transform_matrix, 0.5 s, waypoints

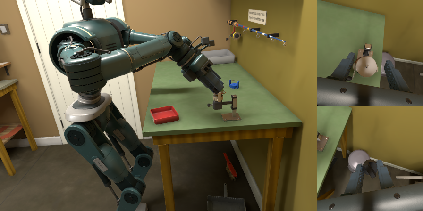R 536 -252 225, 67 -1 -75, 46 -79 42, 28. L 560 -48 180, 67 4 -74, 6 -100 0, 62. Base. Camera 483 -991 503, -18 90 -41, 98 15 -10
right matrix: 0.590 0.456 0.666 0.536 0.618 -0.786 -0.010 -0.252 0.519 0.417 -0.746 0.225; gripper: 0.028
left matrix: 0.740 0.064 0.669 0.560 0.048 -0.998 0.043 -0.048 0.671 0.001 -0.742 0.180; gripper: 0.062
base: 0.000 0.000 0.000

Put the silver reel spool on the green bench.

right matrix: 0.591 0.456 0.666 0.536 0.618 -0.786 -0.010 -0.252 0.519 0.417 -0.746 0.225; gripper: 0.022
left matrix: 0.741 0.064 0.669 0.556 0.050 -0.998 0.041 -0.046 0.670 0.003 -0.742 0.152; gripper: 0.058
